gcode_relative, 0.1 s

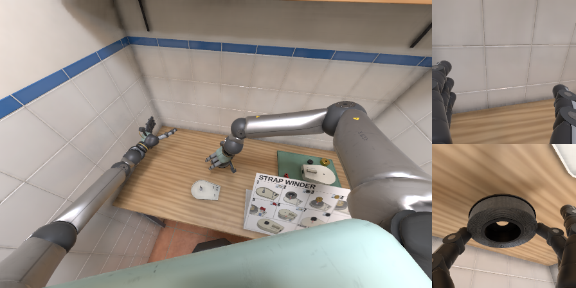R 548 -122 116, 36 9 -93, -28 96 -1, 82, tips 0 -53 145, 23 78 145, 0 47 146, -23 78 145. L 764 172 204, 82 -58 3, -58 -82 -6, 126, tips 0 76 145, 23 -74 147, 0 -74 147, -23 -74 147. Camera 132 -13 766, 62 -12 -77, -18 -98 0

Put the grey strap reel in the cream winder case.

T1 G91 G1 X-12.5 Y17.6 Z-2.8 A-0.3 B0.0 C2.7 S67.3
